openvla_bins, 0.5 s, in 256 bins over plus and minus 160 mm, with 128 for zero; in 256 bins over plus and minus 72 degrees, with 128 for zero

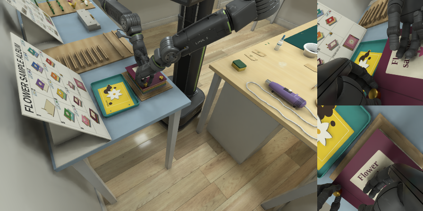R -59 -175 773, 49 79 -37, -12 48 87, 18, tips 13 24 104, 20 55 105, 5 55 105, -8 34 56, -18 33 50. L -57 -95 740, -1 64 77, 99 8 -6, 12, tips 12 -25 105, 20 -51 105, 5 -50 105, -8 -34 55, -18 -33 50. Base. Camera 1368, 1 -64 -77

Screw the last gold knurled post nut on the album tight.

128 128 128 128 128 128 70 128 128 128 128 128 128 128 128 128 128 128 128 128 128 128 129 129 129 128 148 153 0 130 117 123 127 134 126 128 134 125 128 128 125 128 128 125 128 128 128
